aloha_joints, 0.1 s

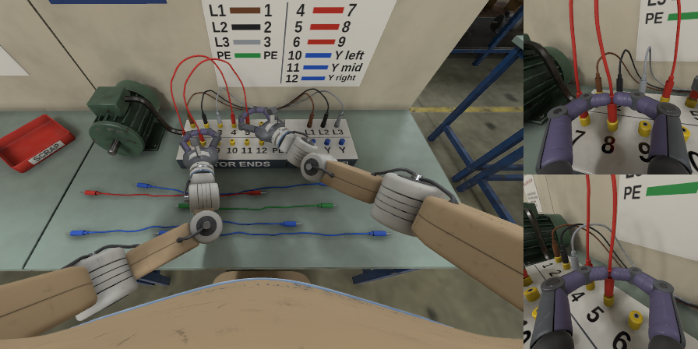R joints 48 0 -76 41 17 11 143, 617 51 109, 74 67 -5, 67 -74 0, 1, tips 0 -11 129, 0 7 129. L joints 19 5 -61 79 69 -17 103, 540 188 107, 97 22 -4, 22 -98 0, 1, tips 0 10 129, 0 -7 129. Torso joints 507. Base. Head 0 57. Camera 89 0 563, 54 0 -84, 0 -100 0
[0.337, 0.095, -1.060, 1.376, 1.198, -0.301, 1.795, 0.01, 0.000, 0.010, 0.129, 0.000, -0.007, 0.129, 0.843, -0.005, -1.325, 0.717, 0.302, 0.198, 2.495, 0.01, 0.000, -0.011, 0.129, 0.000, 0.007, 0.129, 0.507, 0.000, 0.000, 0.000, -0.001, 0.999]

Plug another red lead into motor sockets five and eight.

[0.333, 0.084, -1.054, 1.329, 1.184, -0.282, 1.828, 0.00, 0.000, -0.002, 0.120, 0.000, 0.012, 0.116, 0.837, -0.043, -1.315, 0.627, 0.301, 0.249, 2.493, 0.00, 0.000, 0.002, 0.121, 0.000, -0.012, 0.116, 0.507, 0.000, 0.000, 0.000, 0.000, 0.998]
